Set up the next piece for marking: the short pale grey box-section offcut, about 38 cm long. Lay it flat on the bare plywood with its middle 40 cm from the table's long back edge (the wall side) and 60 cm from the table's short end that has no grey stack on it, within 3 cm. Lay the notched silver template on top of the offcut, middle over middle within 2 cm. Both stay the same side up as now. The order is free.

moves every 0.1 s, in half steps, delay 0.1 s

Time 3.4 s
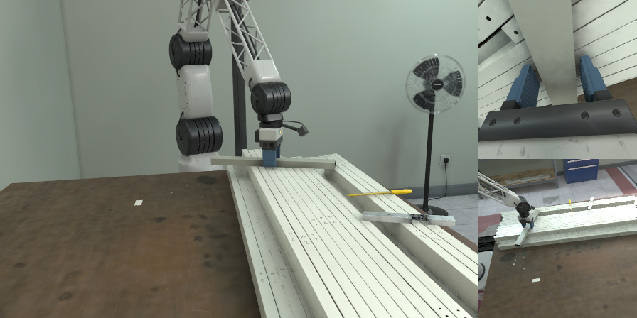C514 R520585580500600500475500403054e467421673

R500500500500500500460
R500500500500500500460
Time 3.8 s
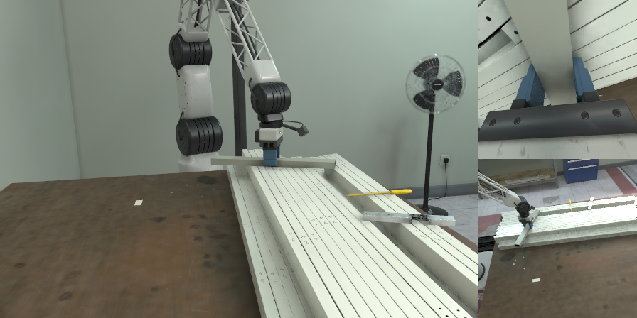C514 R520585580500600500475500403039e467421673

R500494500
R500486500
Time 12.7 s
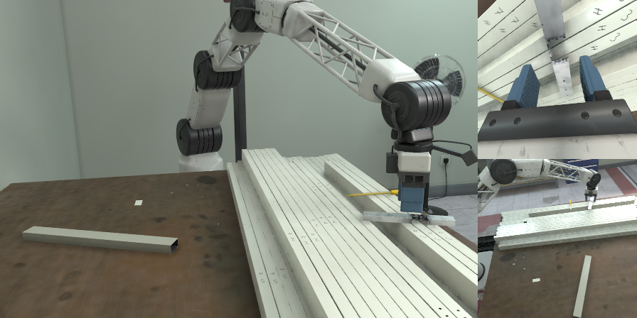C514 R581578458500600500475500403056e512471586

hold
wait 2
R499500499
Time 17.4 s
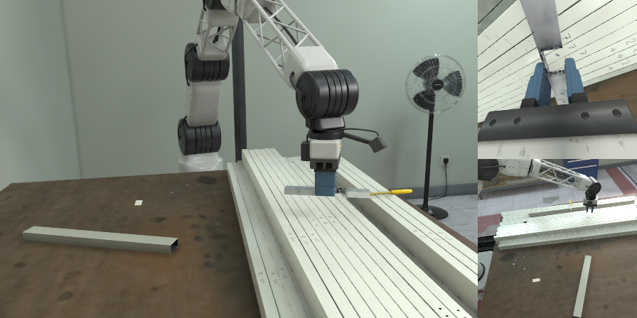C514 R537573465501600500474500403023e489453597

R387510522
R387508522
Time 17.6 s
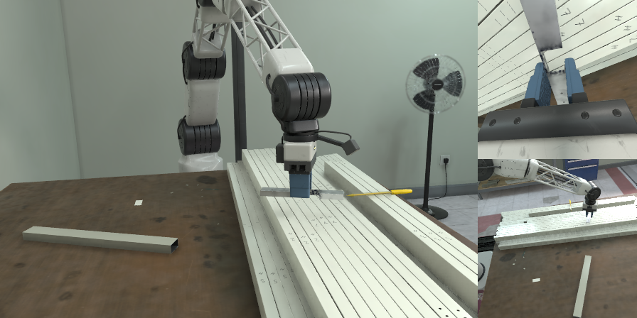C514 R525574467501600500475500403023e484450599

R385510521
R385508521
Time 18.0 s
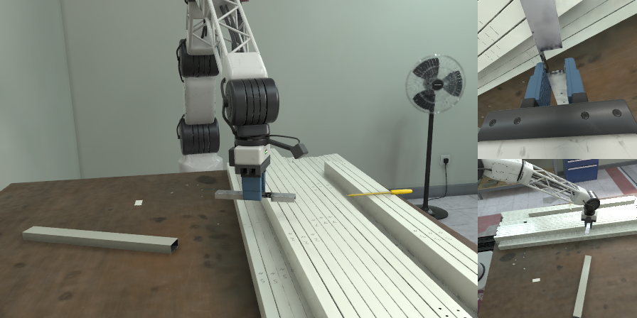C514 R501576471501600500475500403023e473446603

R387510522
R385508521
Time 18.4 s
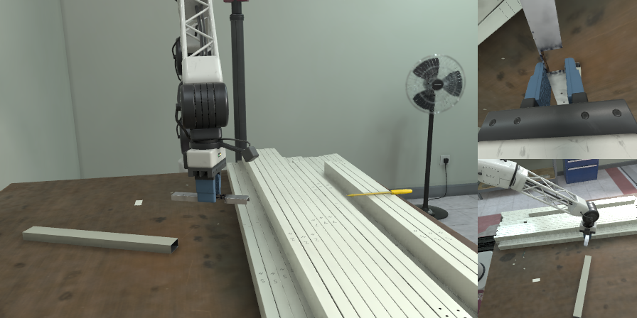C514 R478578475501600500475500403023e463443606

R387508522
R387510522
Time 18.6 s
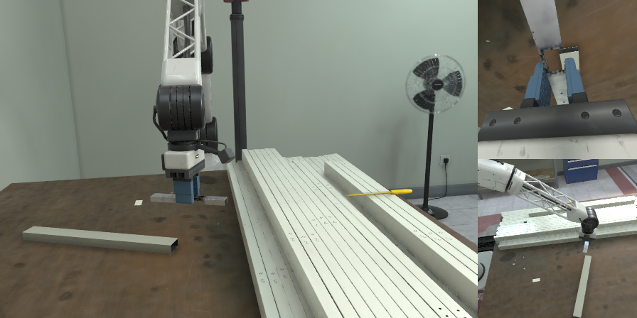C514 R466579478501600500475500403023e458442608

R385510521
R387510519
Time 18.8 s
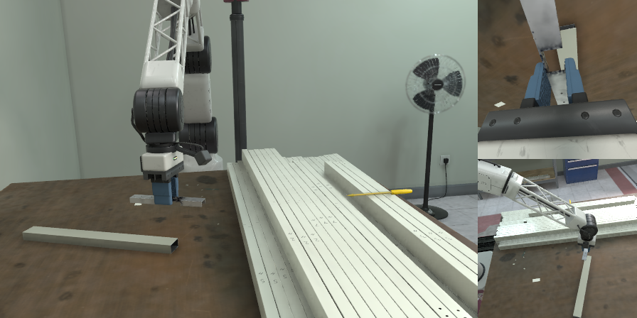C514 R454580480501600500474500403023e453442609

R388512521
R388520521
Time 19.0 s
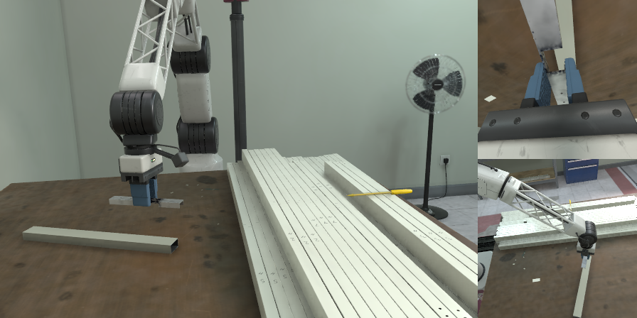C514 R442581482501600500475500403023e449441610

R392534519
R409550517
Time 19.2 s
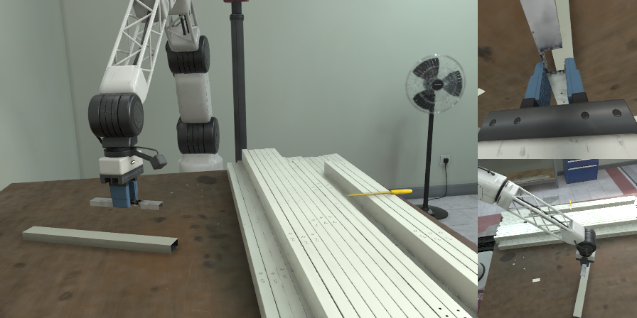C514 R430583484501600500475500403023e444442610

R431562515
R459564510
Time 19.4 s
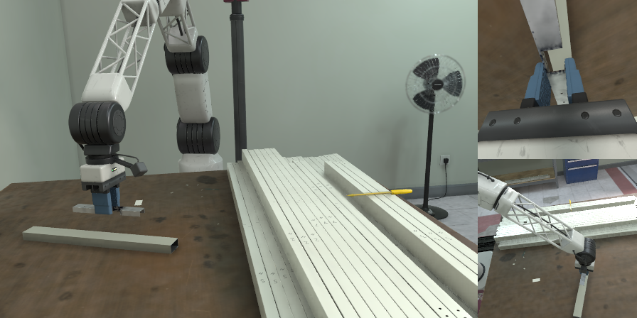C514 R420588485501600500474500403023e439443609

R482556504
R497538500
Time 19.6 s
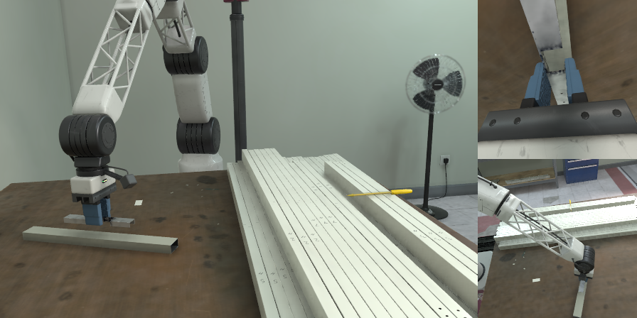C514 R415594487501600500474500403023e437446606

R500522500
hold
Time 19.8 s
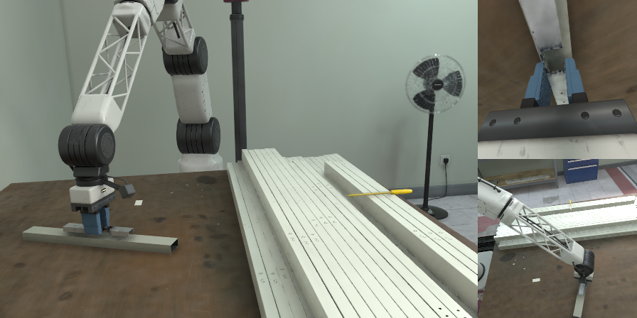C514 R415599487500600500474500403023e436448604

R500502500
hold
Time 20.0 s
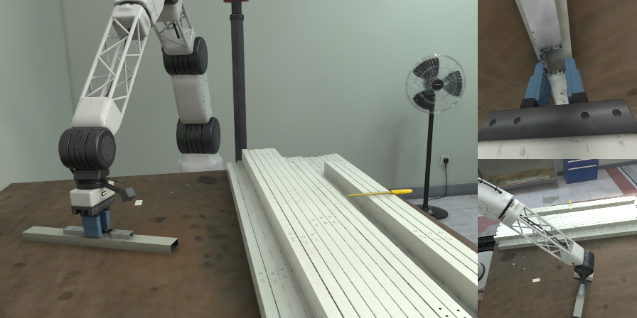C514 R414600487500600500474500403023e436448603

hold
R501500499500500500519
hold
R500500500
hold
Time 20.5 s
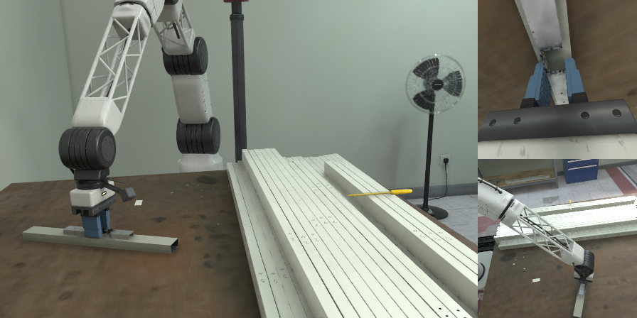C514 R415600486500600500475500403023e436448603

hold
hold
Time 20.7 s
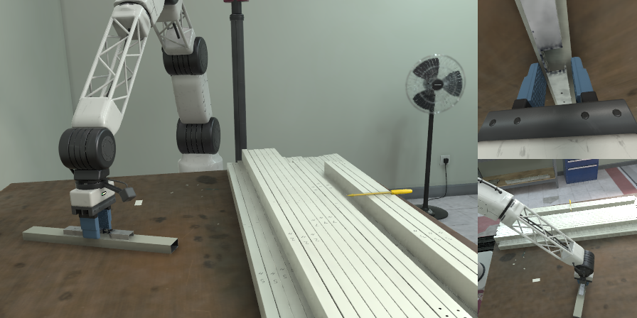C514 R415600487500600500475500403042e436448603

R500498500500500500521
R500484500
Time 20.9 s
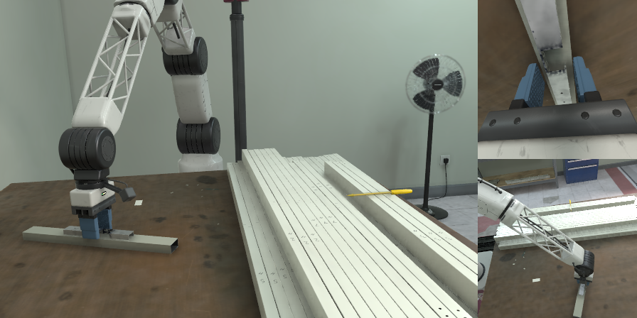C514 R415600487500600500475500403042e436448603

R500468500500500500528
R500450500
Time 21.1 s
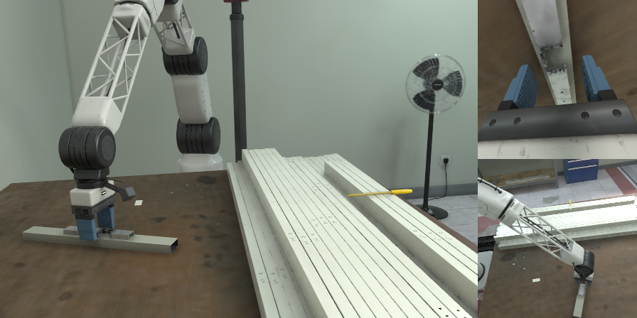C514 R415599487500600500475500403063e436448604

R497438500500500500517
R489426503
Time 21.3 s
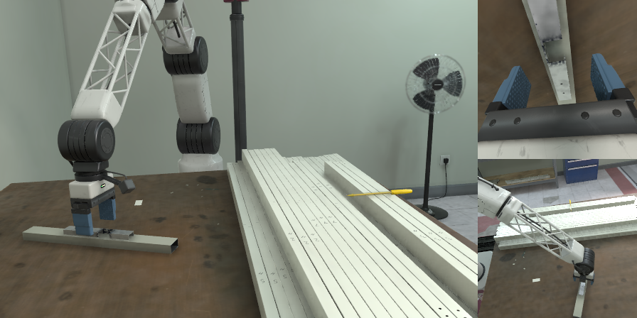C514 R415594487500600500475500403084e437446606

R480420506
R469424508
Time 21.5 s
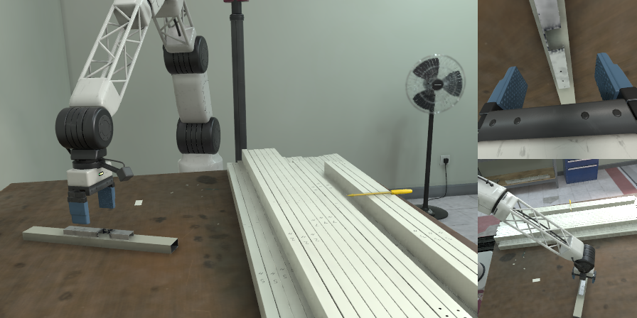C514 R414587487500600500475500403094e437443610

R465436510
R465450510
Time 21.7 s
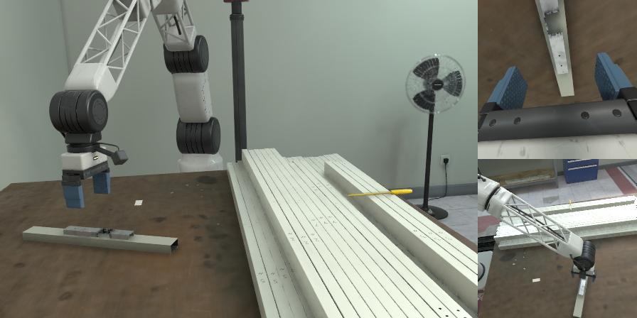C514 R411578488500600500475500403094e436440614

R473462507
R484480504
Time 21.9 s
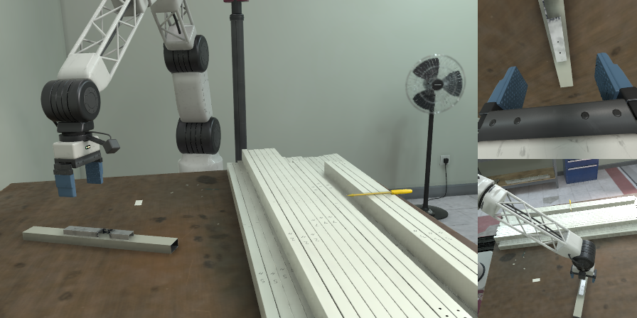C514 R407573489500600500474500403094e436438617

hold
hold
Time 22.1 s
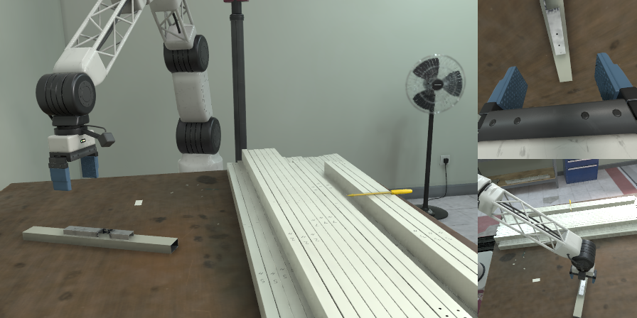C514 R405570489500600500475500403094e435437618

hold
hold
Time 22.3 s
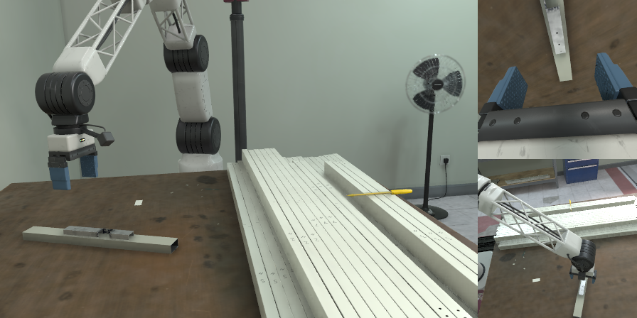C514 R405570489500600500475500403094e435437618

hold
hold
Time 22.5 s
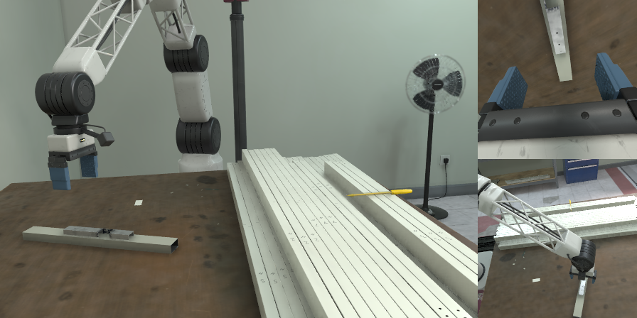C514 R405570489500600500475500403094e435437618

hold
hold
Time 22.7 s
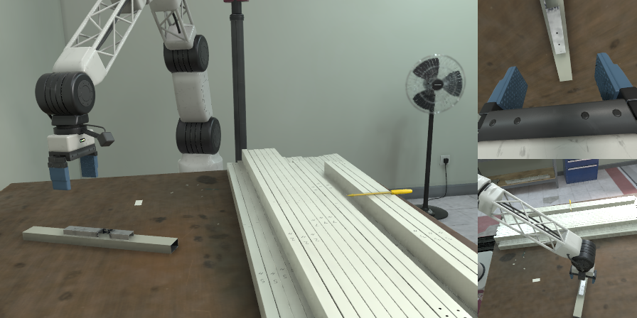C514 R405570489500600500475500403094e435437618

hold
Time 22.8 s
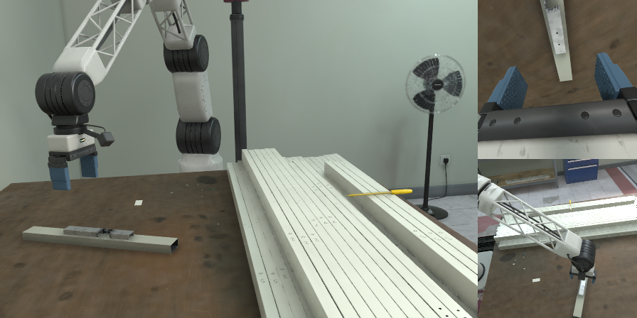C514 R405570489500600500475500403094e435437618

hold
hold
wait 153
done
